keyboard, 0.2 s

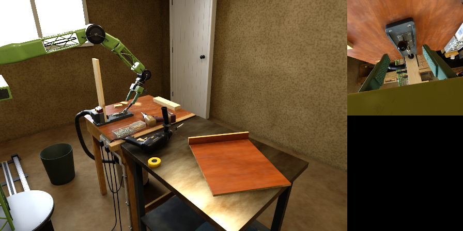R -344 618 1663, -45 80 -38, 65 0 -76, 81. Base. Camera 1589, 0 41 91, 100 0 0

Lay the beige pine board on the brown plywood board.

> a22 r30 s18 k4 j5 z23
